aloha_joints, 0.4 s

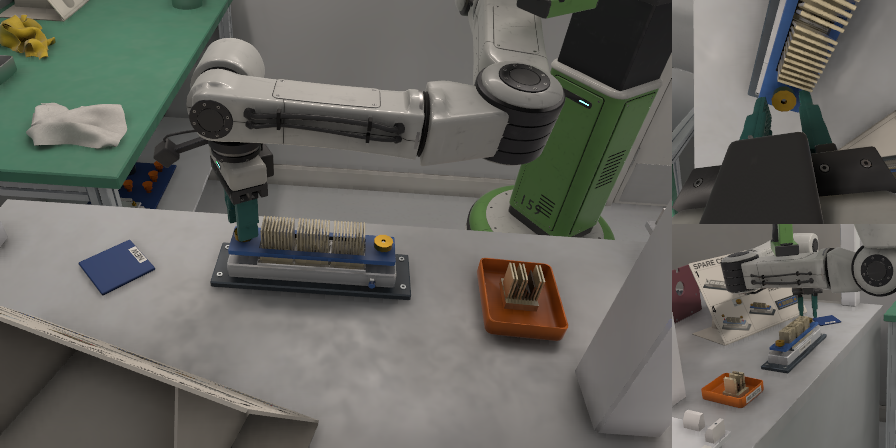R joints -57 83 88 91 -83 -92 150, 822 81 95, 0 0 -100, 7 100 0, 33. Torso joints 377. Base. Camera 1036 653 608, -42 -64 -65, -85 52 4
[-0.987, 1.452, 1.530, 1.584, -1.453, -1.613, 2.624, 0.35, 0.377, 0.000, 0.000, 0.000]

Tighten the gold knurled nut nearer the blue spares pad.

[-0.985, 1.445, 1.475, 1.588, -1.446, -1.667, 2.245, 0.35, 0.379, 0.000, 0.000, 0.000]
